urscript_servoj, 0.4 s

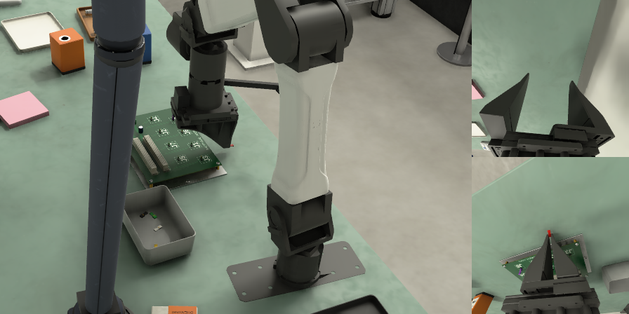R joints 10 9 117 53 89 -76, 348 -290 873, 0 2 -100, -100 7 0, 5. L joints 0 28 72 83 90 -1, 399 297 962, -6 -1 -100, 2 100 -1, 75. Camera -560 86 1640, 71 -31 -63, -34 -94 8
servoj([0.1735, 0.1623, 2.0436, 0.9337, 1.5545, -1.3242]) # right
rq_move(239) # right
servoj([0.0087, 0.4914, 1.2560, 1.4503, 1.5649, -0.0146]) # left
rq_move(0) # left

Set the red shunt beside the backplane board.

servoj([0.1735, 0.1761, 2.0616, 0.9068, 1.5563, -1.3244]) # right
rq_move(243) # right
